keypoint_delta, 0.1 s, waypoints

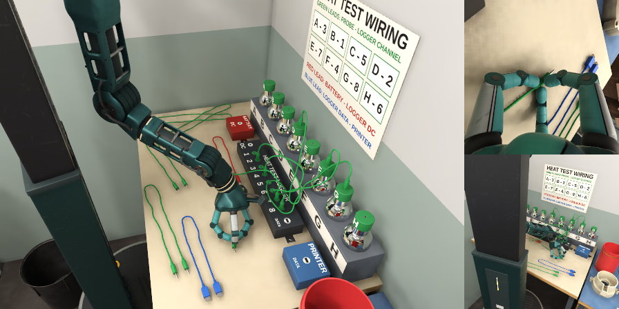R 12 791 549, 6 82 -57, -81 -29 -51, 11, tips 0 -13 136, 12 7 137, -12 7 136. Base. Camera 797, 1 65 76, 100 -1 0

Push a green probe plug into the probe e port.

R500502500492495493510502504t500501499i498498499m502500500 B500500500
